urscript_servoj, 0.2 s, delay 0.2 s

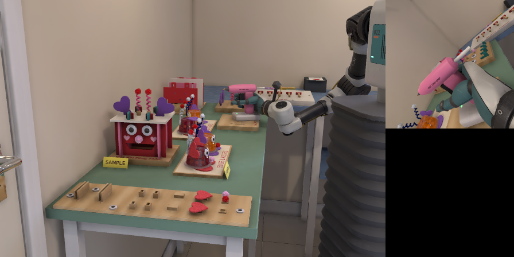R joints -28 40 99 -65 -69 -161, 347 -540 98, 92 -40 -3, -39 -91 11, 67, tips 17 -8 124, 22 72 124, 4 76 122, -12 79 120, -23 72 111. Torso joints 360. Base. Camera 774 1088 434, -14 -95 -27, -99 15 0
servoj([-0.4946, 0.6901, 1.7280, -1.1381, -1.2086, -2.8023])
rq_move(76)
set_thumb([0.017, -0.008, 0.124])
set_index([0.022, 0.072, 0.124])
set_middle([0.004, 0.076, 0.122])
set_ring([-0.012, 0.079, 0.120])
set_little([-0.023, 0.072, 0.111])
set_torso([0.360])
set_base([0.000, 0.000, 0.0000])

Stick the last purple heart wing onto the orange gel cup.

servoj([-0.7631, 0.7326, 1.9229, -1.1659, -1.3704, -2.7135])
rq_move(51)
set_thumb([0.015, 0.000, 0.125])
set_index([0.021, 0.091, 0.125])
set_middle([0.004, 0.091, 0.125])
set_ring([-0.012, 0.092, 0.122])
set_little([-0.027, 0.094, 0.108])
set_base([0.000, 0.000, 0.0002])
